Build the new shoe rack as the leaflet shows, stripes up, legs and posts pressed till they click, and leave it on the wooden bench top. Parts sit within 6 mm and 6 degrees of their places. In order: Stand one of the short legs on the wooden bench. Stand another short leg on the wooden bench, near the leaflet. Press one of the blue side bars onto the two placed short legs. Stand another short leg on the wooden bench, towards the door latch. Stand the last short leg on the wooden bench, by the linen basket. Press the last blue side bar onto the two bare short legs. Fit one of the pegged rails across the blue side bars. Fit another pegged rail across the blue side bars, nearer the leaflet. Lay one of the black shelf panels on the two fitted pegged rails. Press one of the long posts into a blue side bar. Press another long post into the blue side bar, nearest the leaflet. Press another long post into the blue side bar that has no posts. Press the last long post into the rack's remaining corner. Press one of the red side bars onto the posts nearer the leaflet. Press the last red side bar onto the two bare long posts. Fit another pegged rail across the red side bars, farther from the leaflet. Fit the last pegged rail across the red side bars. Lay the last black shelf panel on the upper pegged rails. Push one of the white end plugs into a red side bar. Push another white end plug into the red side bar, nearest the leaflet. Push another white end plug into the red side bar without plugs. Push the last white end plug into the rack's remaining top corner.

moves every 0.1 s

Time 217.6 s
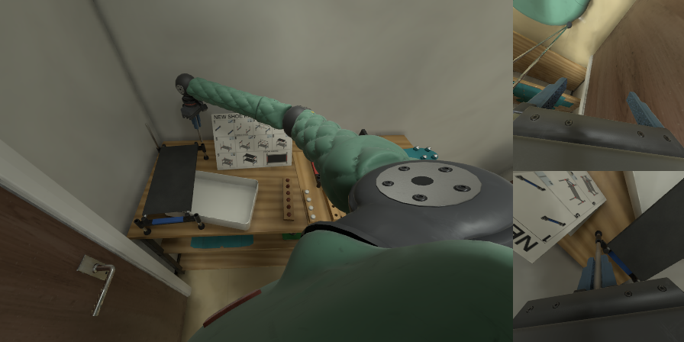C550 R427658453500600500460500408011e539607394 L426743204475587542410495456110e449622079 E462550

R501510498500501500500
R501511498
R501509499
R501509499
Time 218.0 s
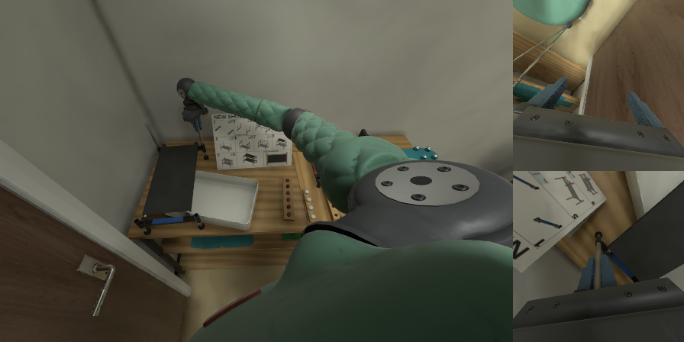C550 R428663452500600500459500409011e539609393 L426743204475587542410495456110e449622079 E462550

R501509499
R501509499
R501508499
R501504499
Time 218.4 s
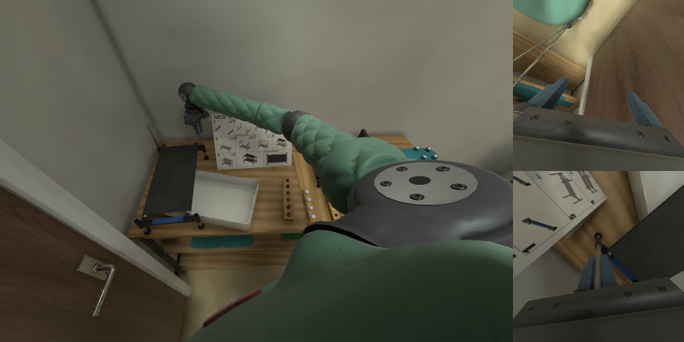C550 R428667452499600500459500409011e539611392 L426743204475587542410495456110e449622079 E462550

R501500499
hold
hold
R501498499500500499513
hold
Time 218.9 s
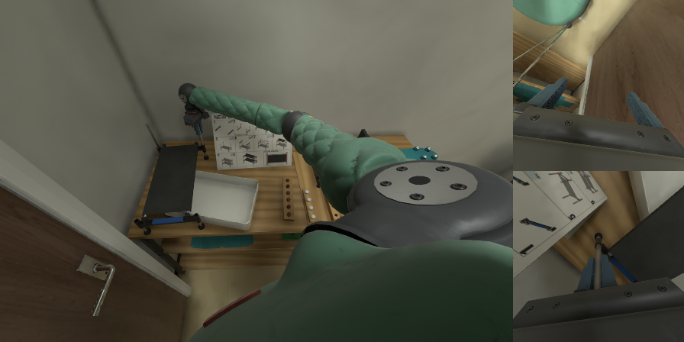C550 R428668452500600500459500409011e539611392 L426743204475587542410495456110e449622079 E462550

hold
hold
hold
hold
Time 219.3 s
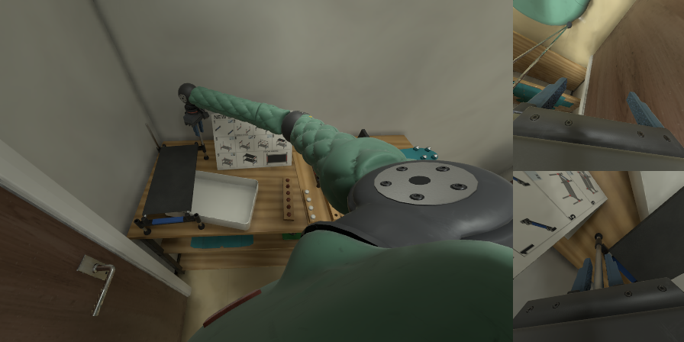C550 R428668452500600500459500409024e538611392 L426743204475587542410495456110e449622079 E462550

hold
hold
hold
R500489499
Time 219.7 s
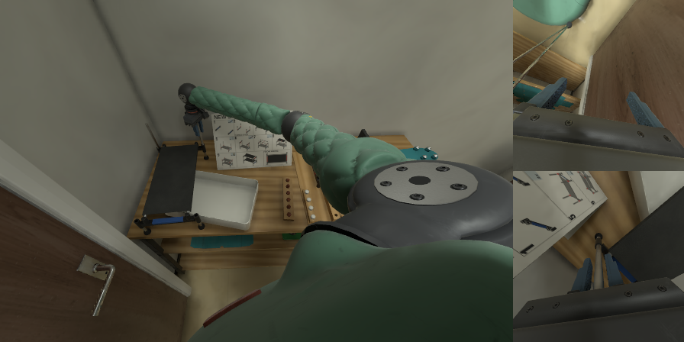C550 R428668452500600500459500409024e538611392 L426743204475587542410495456110e449622079 E462550

R500477499
R501463499
R501455498
R502455498500499500500
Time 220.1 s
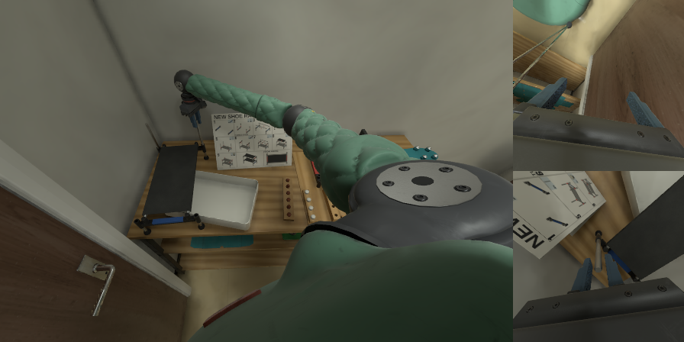C550 R427652452500600500460500409024e539607394 L426743204475587542410495456110e449622079 E462550

R504460498500499501506e502484507
R513474494500497500500
R522486489500494500500
R534496484500491500500
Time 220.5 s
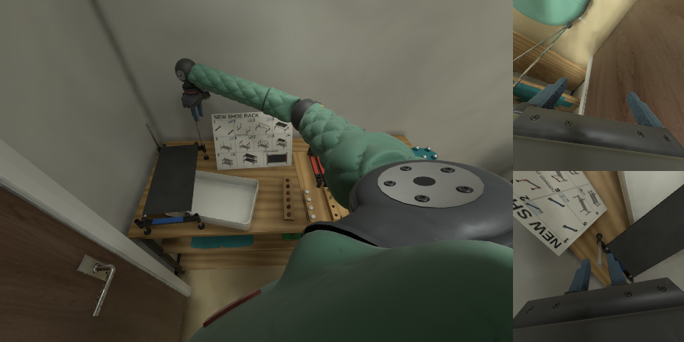C550 R435642449500600501466500406030e547602396 L426743204475587542410495456110e450622079 E462550

R543499481500489500500
R548502478499488500500
R548502477499487500500
R548503477500487500500
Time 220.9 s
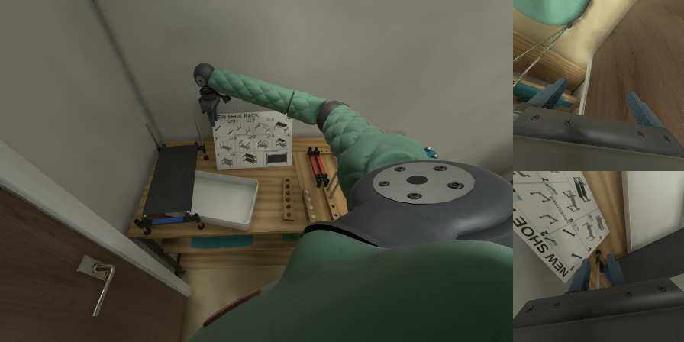C550 R455643440500600501484501401030e568603394 L426743204475587542410495456110e449622079 E462550

R548502477500487500500e551491492
R548502477499487499500
R549502477499487499500
R549502476499487500500
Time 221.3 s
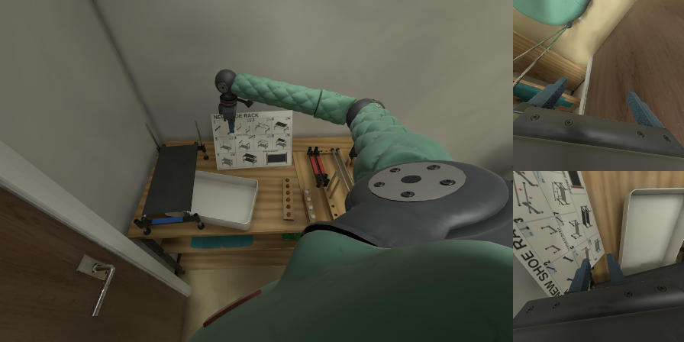C550 R476645430500600501504501400030e592598389 L426742205475587542410495456110e449622079 E462550

R548501477500488500500
R549501477500487500500
R547502476499487500500
R548502476499487500500
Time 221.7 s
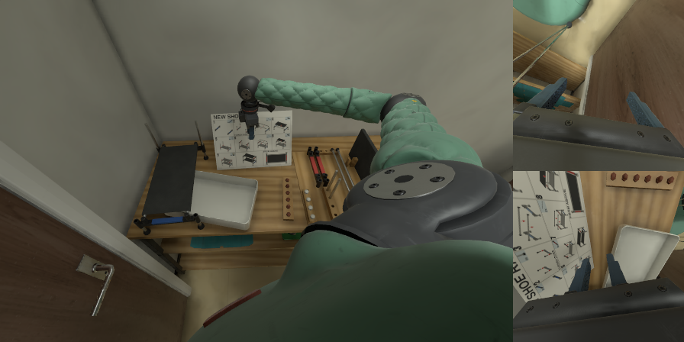C550 R497646420500600500524500403030e613589382 L425742205475587542410495456110e448622079 E462550

R548502477500487499500
R547501477500487499500
R548501476500488500500
R548501477499488500500
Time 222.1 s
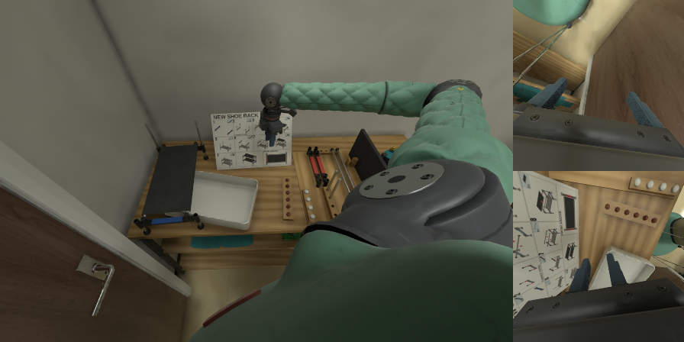C550 R518647411500600501542501409030e633574372 L425742205475587542410495456110e448622079 E462550

R549501476499487500500
R547501477500487500500
R548501477500487500500
R548501477500487500500
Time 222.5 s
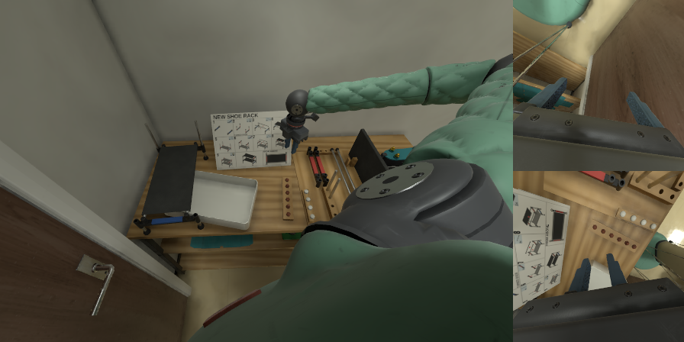C550 R539649401500600500559501419030e647553360 L425742205475587542410495456110e447622080 E462550

R547501476500488500500
R547501477500488499500e519451470
R548502477500487499500e515454470
R547502477499487500500e512455470
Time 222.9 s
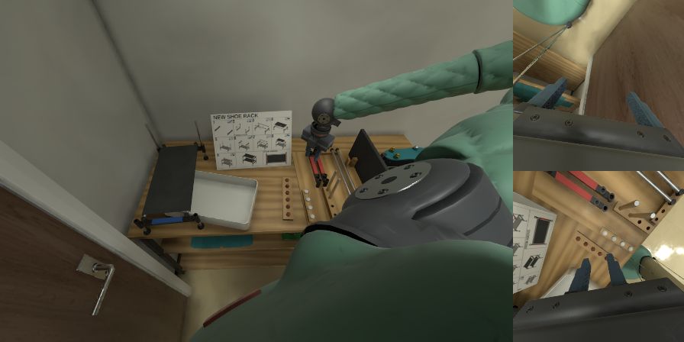C550 R560650392500600501574500432030e655531347 L425743205475587542410495456110e447622080 E462550

R548503477499488500500
R548505477500488500500
R544509478500488500500
R540516481500489499500
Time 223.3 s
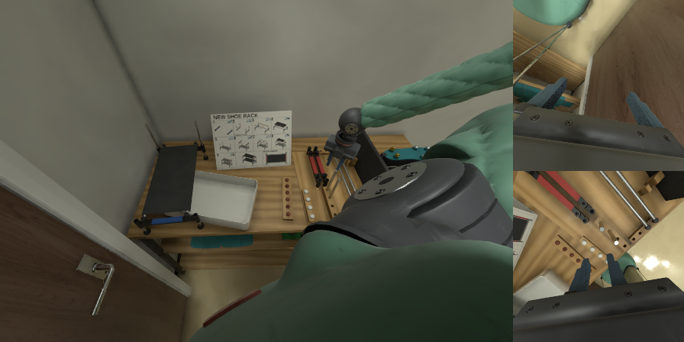C550 R581654382500600500585500447030e657513336 L424743205475587542410495456110e447622080 E462550

R534521484500491499500
R520521490500494500500
R509517496
R502509499
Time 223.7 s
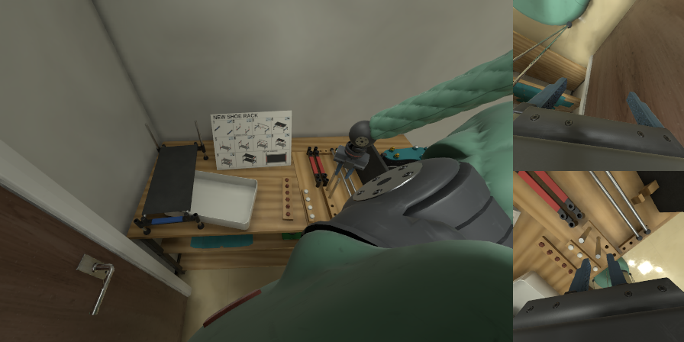C550 R589663379500600500589501454030e656511335 L424742205474587542410495456110e447622080 E462550

R499502499
hold
hold
hold
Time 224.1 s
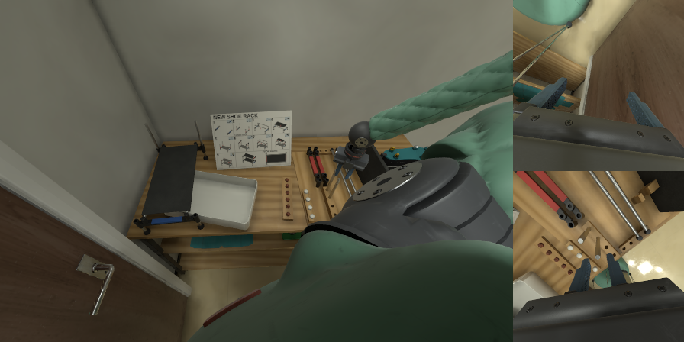C550 R589663379500600500589500454030e656511336 L424743205475587542410495456110e447622080 E462550

hold
R499500500
R498500500
R498499500
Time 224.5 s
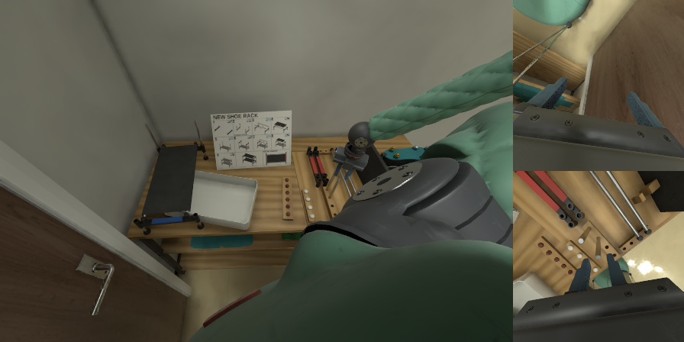C550 R588663379500600500589500454030e656512336 L424743205474587542410495456110e447622080 E462550

hold
hold
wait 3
R499508499e502510503
R498519499
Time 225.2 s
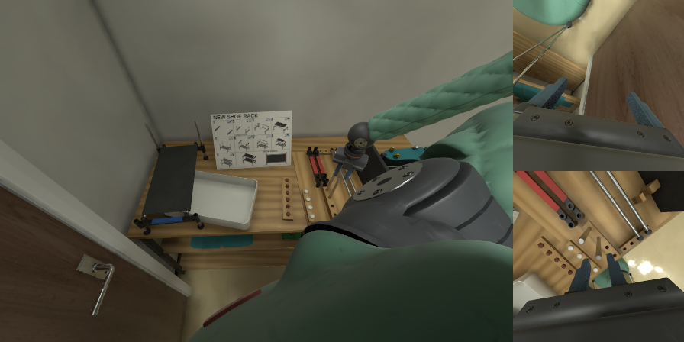C550 R588665379500600500589500454030e657513337 L425743205475587542410495456110e447622080 E462550

R499531500
R500540499
R499537500
R498530500
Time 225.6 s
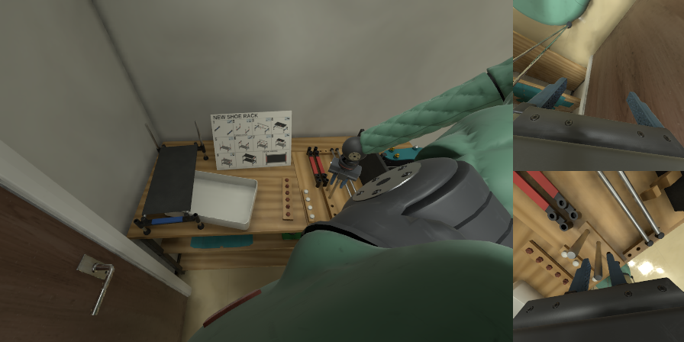C550 R588680379500600500589500454030e655525344 L424743205474587542410495456110e447622080 E462550

R499522499
R499514498
R499507499500499500500
R500501499
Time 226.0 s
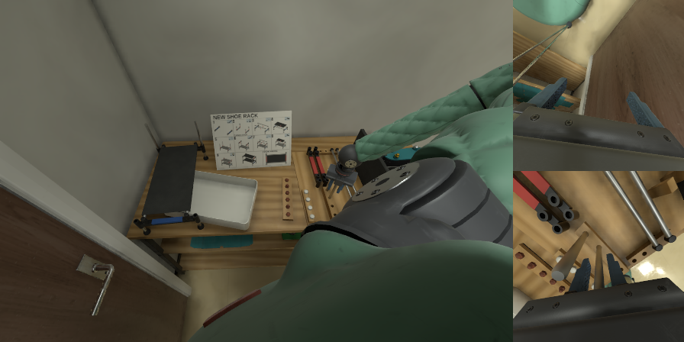C550 R588688379500600500589500454030e654532347 L424743205475587542410495456110e446622080 E462550

hold
hold
R499498500500500500470
hold
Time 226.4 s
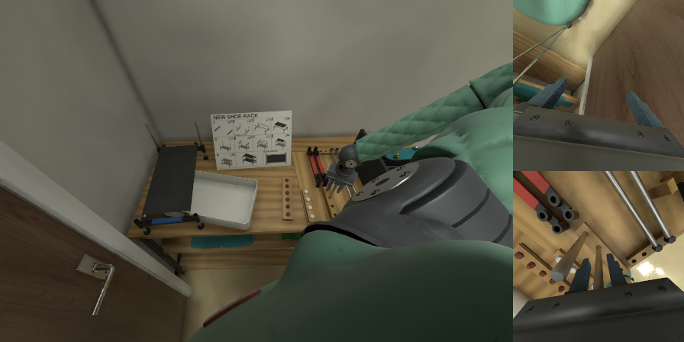C550 R588688379500600500589500454029e654531347 L424743205475587542410495456110e447622080 E462550

hold
hold
hold
hold
R500489499
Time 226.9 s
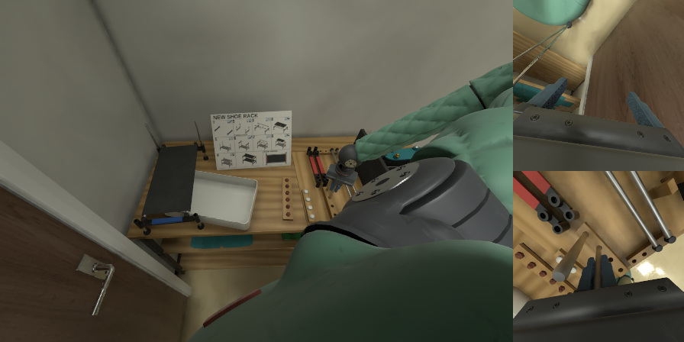C550 R588688379500600500589500454011e654531347 L424743205474587542410495456110e447622080 E462550

R499477499
R499466499e504478485
R496461498
R489467496
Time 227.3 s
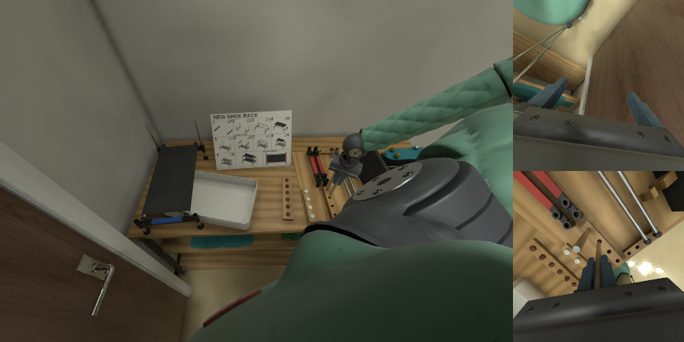C550 R587673378500600500589500454011e656521341 L424742205475587542410495456110e446622080 E462550

R479479495
R466487494
R454491492
R447492491
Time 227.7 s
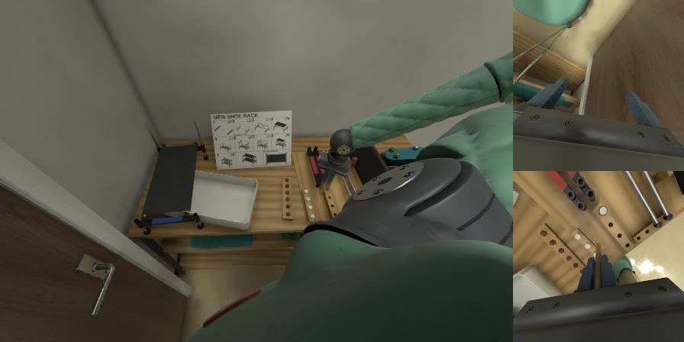C550 R571668376500600500589500454011e656524344 L425742205474587542410495456110e447622080 E462550

R446492490
R446492490500499500500
R447492489
R447492489
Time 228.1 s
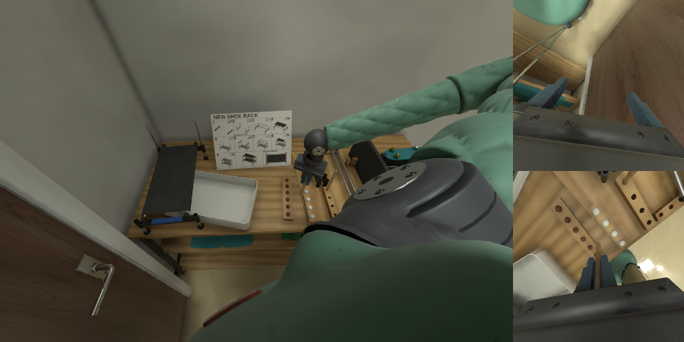C550 R547665371500600500589500455011e652540352 L425742205475587542410495456110e447622080 E462550

R447492489
R448492490
R446492489500499500500
R446492489
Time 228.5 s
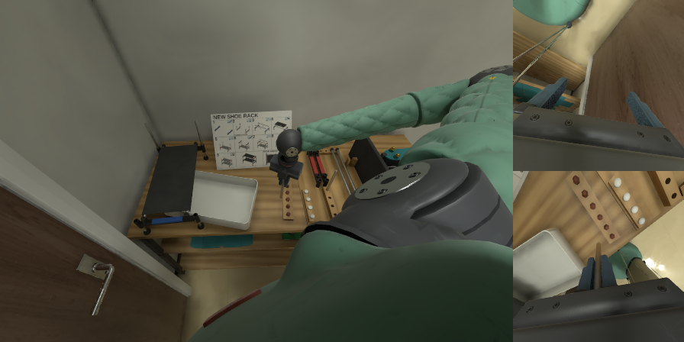C550 R524662367500600500590500456011e644562363 L425742205475587542410495456110e447622080 E462550

R447492489e466548526
R447491489
R448491490
R447492489500499500500
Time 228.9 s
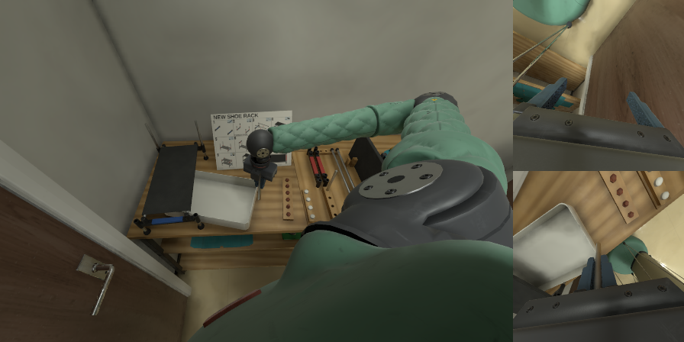C550 R501659363500600500590500456011e627584374 L425743205475587542410495456110e447622080 E462550

R448492489
R448492488
R448491488
R448491489
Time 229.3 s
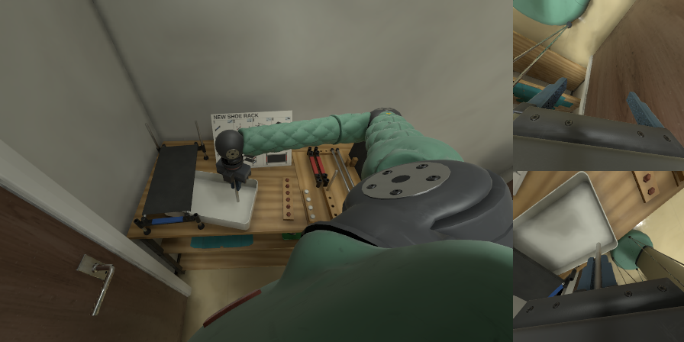C550 R478655358500600500590499457011e604602382 L425743205475587542410495456110e448622080 E462550

R446491489501499501500
R447492489
R448492489
R448491489
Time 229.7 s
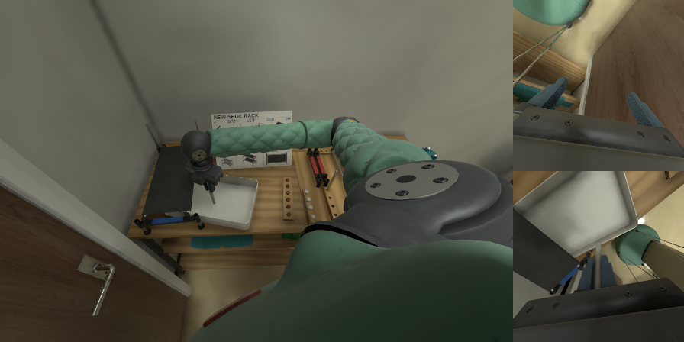C550 R455652354500600500590500457011e578613387 L426743205475587542410495456110e449622080 E462550

R447491488500499500500
R448492489e439506506
R448492489e441491510
R449491490e443489508
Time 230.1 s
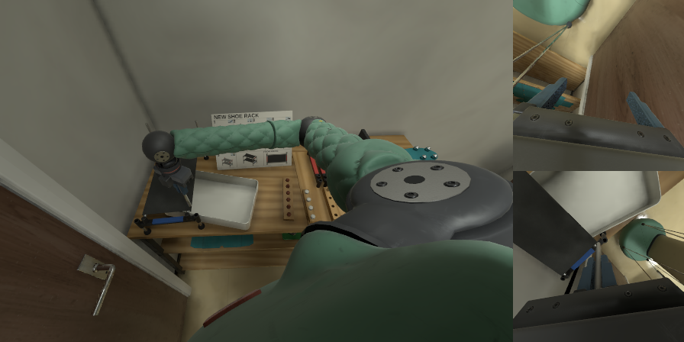C550 R432649350501600500591500458011e552615391 L426743205475587542410495456110e449622080 E462550

R448491489e443496502
R450491489e445491501
R449491489500499501500e444482502
R448492491e446486498
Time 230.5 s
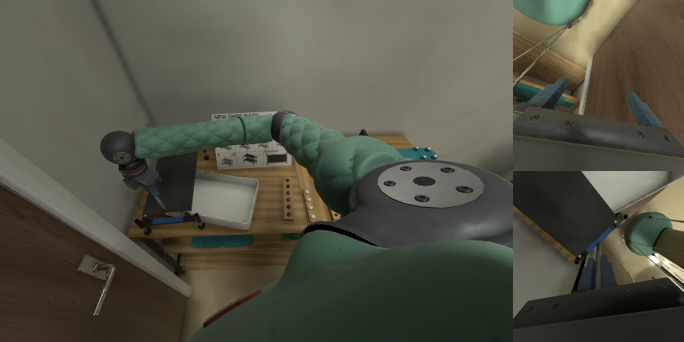C550 R409646345500600500591500459011e527610392 L426743205475587542410495456110e449622080 E462550

R448495490
R450500490
R452506491
R461517492500499501500
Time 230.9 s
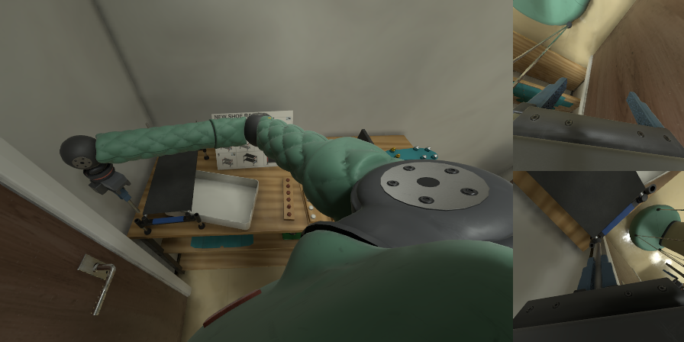C550 R387648341501600500591499459011e506609387 L427743205475587542410495456110e450622080 E462550

R472524494
R485525497
R496519499
R501509501
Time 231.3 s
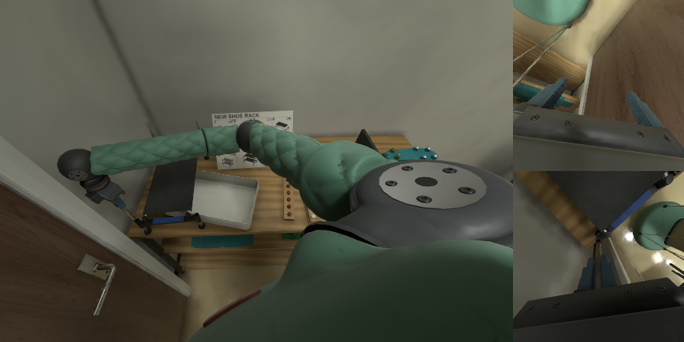C550 R381658340500600500592500460011e499613382 L427743205475587542410495456110e451622080 E462550

R502501500500500500500
hold
hold
R501499500
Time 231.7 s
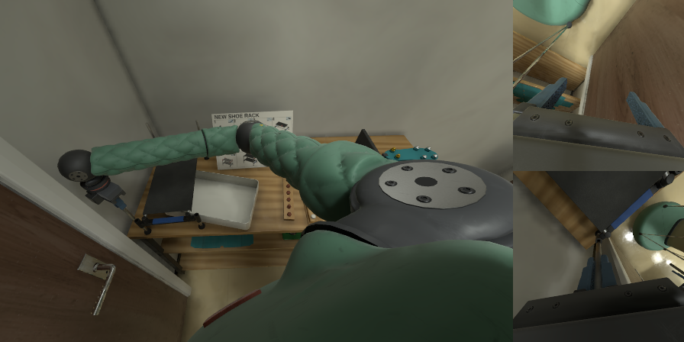C550 R381658340500600500592500460011e499613382 L427743205475587542410495456110e450622080 E462550

hold
R503499500
R504498501
hold
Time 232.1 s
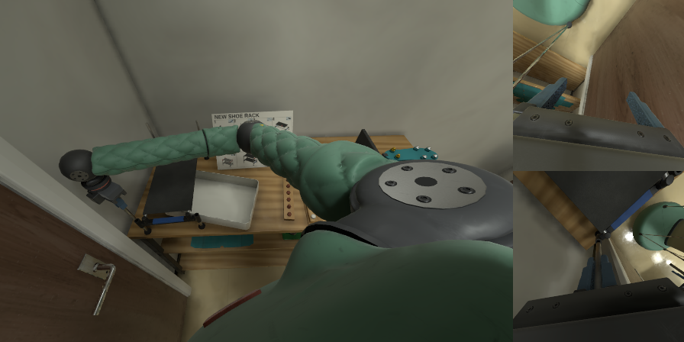C550 R381658340500600500592500460011e500613382 L427743205475587542410495456110e450622080 E462550

R502498500
hold
hold
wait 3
R502504500
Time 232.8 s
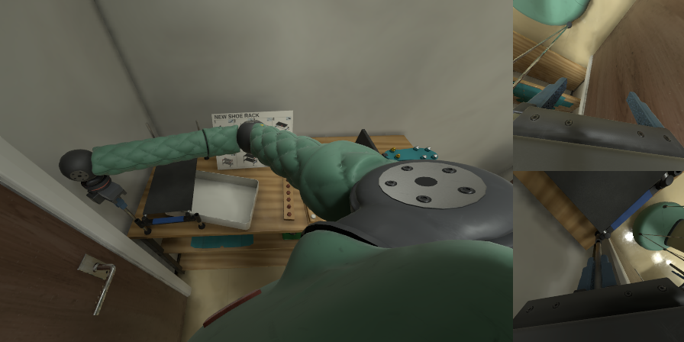C550 R381658340500600500592500460011e500613382 L427743205475587542410495456110e450622080 E462550

R502510500
R502511500
R501508500
R501507500
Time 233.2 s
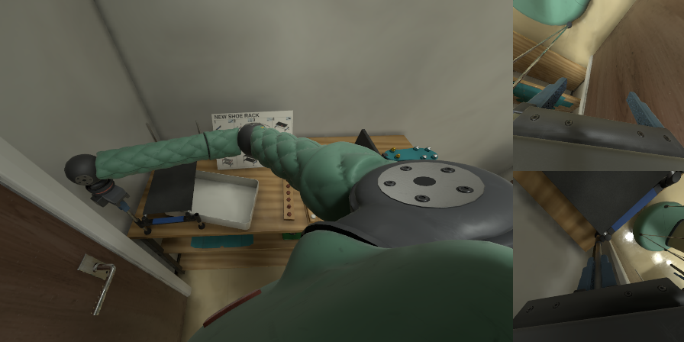C550 R381663340500600500592500460011e500615381 L427743205475587542410495456110e450622080 E462550

R501509500
R502509500
R502508500
R502504500
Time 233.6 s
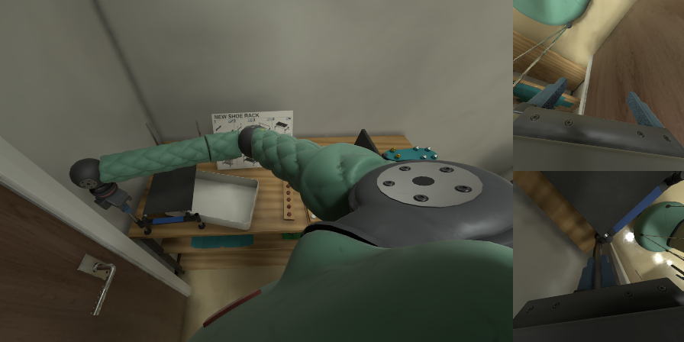C550 R381668340500600500592500460011e501617380 L427743205475587542410495456110e450622080 E462550

hold
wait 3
R501499500500500500513
hold
hold
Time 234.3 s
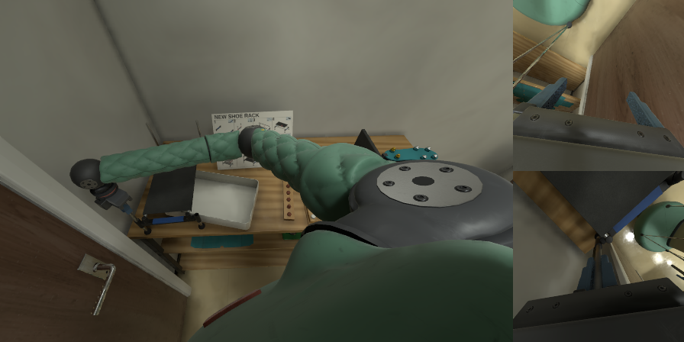C550 R381668340500600500592500460022e501617380 L427743205475587542410495456110e450622080 E462550

hold
hold
hold
hold
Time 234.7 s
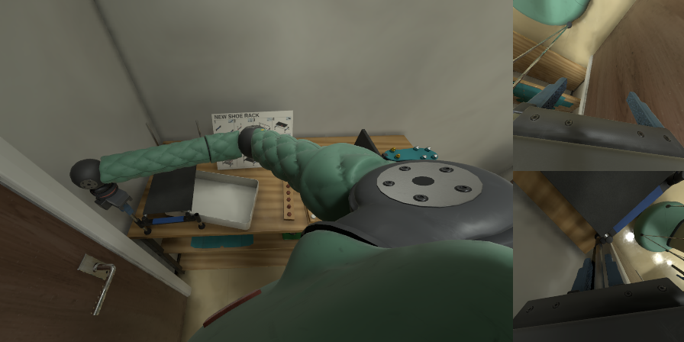C550 R381668340500600500592500460024e501617380 L427743205475587542410495456110e450622080 E462550

R502498499
hold
hold
hold
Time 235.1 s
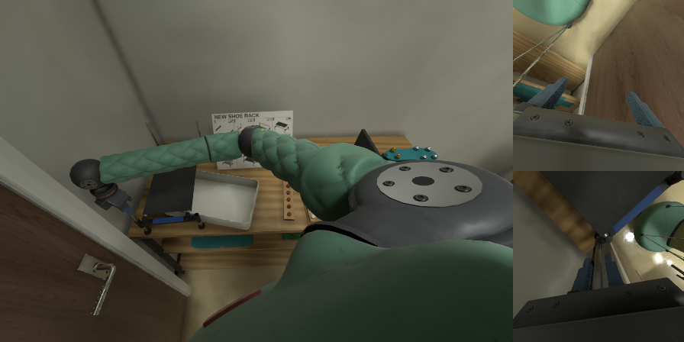C550 R381668340500600500592500460024e501617380 L427743205475587542410495456110e450622080 E462550

hold
hold
R501488500
R501475500
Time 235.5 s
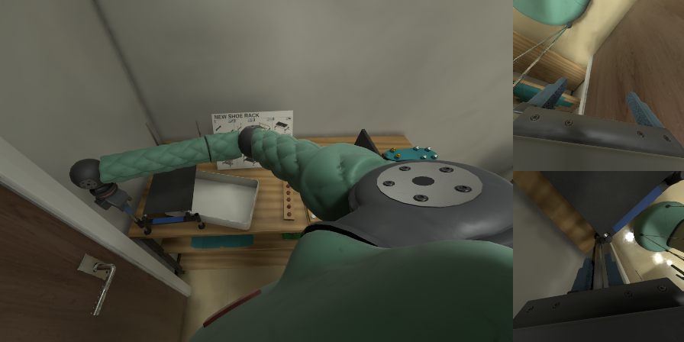C550 R381666340500600500592500460024e501617381 L427743205475587542410495456110e450622080 E462550

R502461500
R502453500
R503453500e493479508
R506463501500501500506e497483507
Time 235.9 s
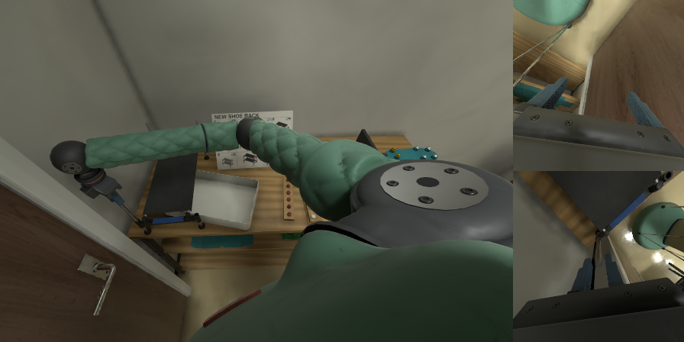C550 R382648340500600500592500460024e499609384 L427743205475587542410495456110e450622080 E462550

R516476503500503500500e508491507
R527489506500504500500
R540498509500505500500
R549503511500507500500
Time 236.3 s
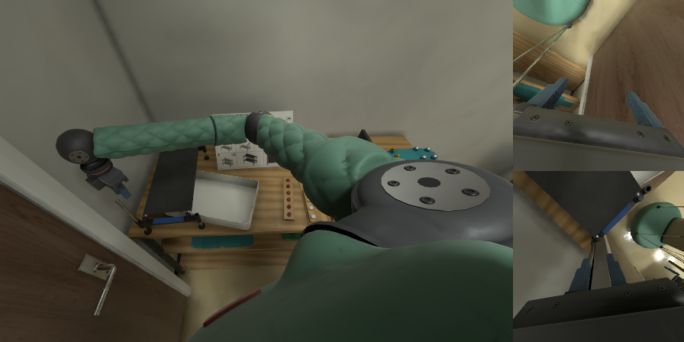C550 R392643343500600500589500455030e509608388 L427743205475587542410495456110e451622080 E462550

R554505512500508500500
R555504512500508500500
R554504512499508499500
R553505512499508499500
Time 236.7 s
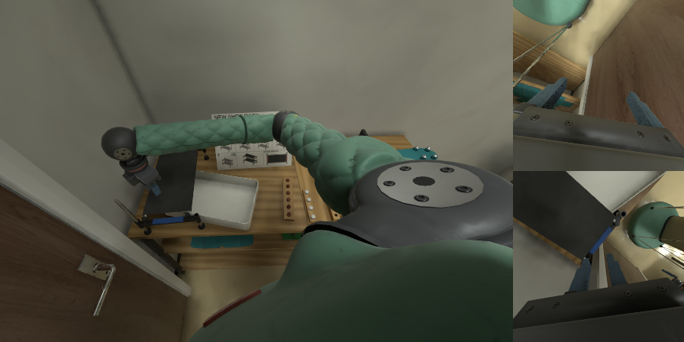C550 R415645348500600500583500444030e531610392 L426743205475587542410495456110e449622080 E462550

R553505512500508500500
R553504512500508500500
R555504512500508499500
R555504512500508499500
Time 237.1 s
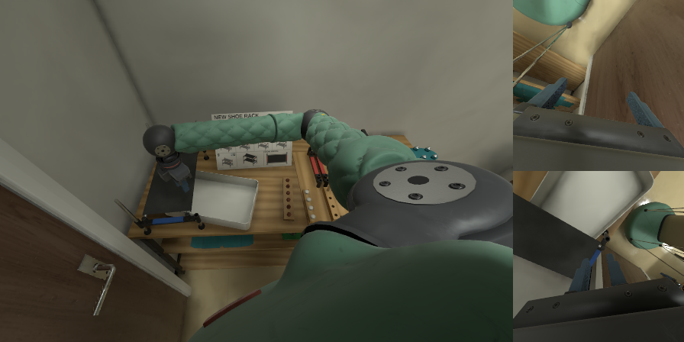C550 R438647353500600500575500434030e556610393 L426743205475587542410495456110e449622080 E462550

R555505513500508500500
R554504513500508500500
R554505512500508500500
R553505512500508500500
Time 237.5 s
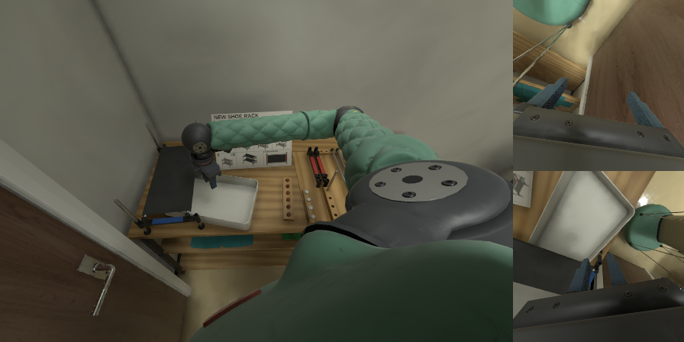C550 R462650359499600500566501425030e583604390 L426743205475587542410495456110e449622080 E462550

R553504512500508499500
R553504511500508499500
R554504511500509500500e558469483
R552504511500508500500e554466482
